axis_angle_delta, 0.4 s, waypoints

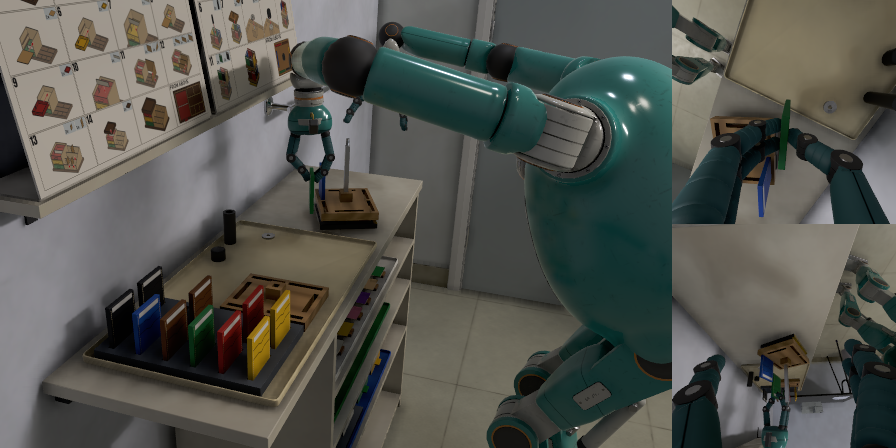R 620 -221 174, -14 55 -82, -97 -23 1, 126, tips 0 -75 146, 12 74 147, -12 74 147. L 574 149 145, -8 1 -100, 81 59 -5, 3, tips 0 11 145, 12 -9 147, -12 -9 146. Base. Camera -140 1273 611, 46 -79 -40, -86 -51 3

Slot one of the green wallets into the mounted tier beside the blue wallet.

right position: 0.0 0.0 -0.1; rotation: -0.76 -0.64 -0.03 0.1
left position: 0.3 -5.9 -0.7; rotation: -0.73 -0.36 0.58 4.2; gripper: 0.0; thumb: 0.0 -1.5 -0.7; index: 0.0 1.2 -0.5; middle: 0.0 1.1 -0.5
base: 0.0 0.0 0.0
